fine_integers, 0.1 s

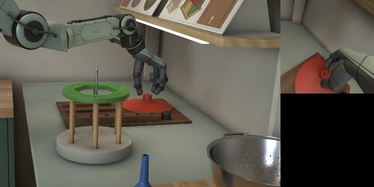R 869 30 72, 0 0 -100, 99 -14 0, 45, tips 19 24 148, 31 89 150, 9 88 150, -13 49 80. Base. Camera -92 -1070 436, 62 74 -25, 77 -63 5
86874,2982,7175,-23691,-20626,4,4502,1890,2405,14844,3112,8851,14982,855,8785,14981,-1333,4858,7974,0,0,0

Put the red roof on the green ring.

86904,2985,5495,-23700,-20626,-20,4477,1900,2388,14845,3110,8853,14980,853,8787,14977,-1331,4857,7983,3,0,-3
